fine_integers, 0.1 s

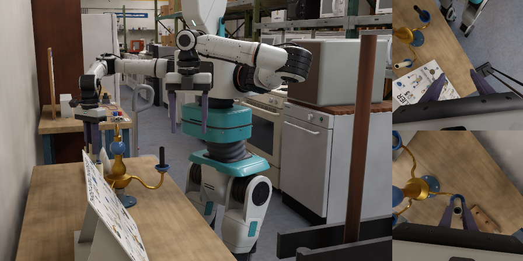R 460 -237 171, 0 0 -100, 26 -97 0, 24. L 380 260 329, 0 0 -100, -71 71 0, 78. Base. Camera 1129 1210 597, -62 -76 -22, -77 63 0
45970,-23676,17146,31144,4075,10,2396,37977,25975,32853,-11991,29025,-33,7790,0,0,0

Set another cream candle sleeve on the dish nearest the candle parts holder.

45972,-23670,17061,31150,4079,8,4350,37986,25947,32870,-11991,29024,-47,7790,4,1,0
